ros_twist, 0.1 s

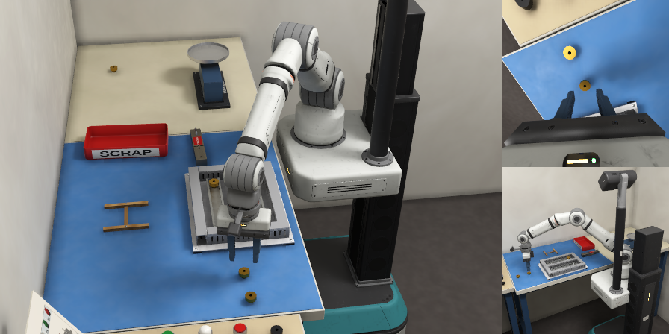R 366 578 910, 0 0 -100, 96 -27 0, 41. Base. Camera 529 1731 1959, -12 -81 -57, -99 15 0

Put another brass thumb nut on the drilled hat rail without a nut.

twist: {linear: {x: 0.004, y: 0.003, z: -0.053}, angular: {x: 0.00, y: 0.00, z: 0.00}}
gripper: {position: 0.041}
cmd_vel: {linear: {x: 0.000, y: 0.000}, angular: {z: 0.00}}
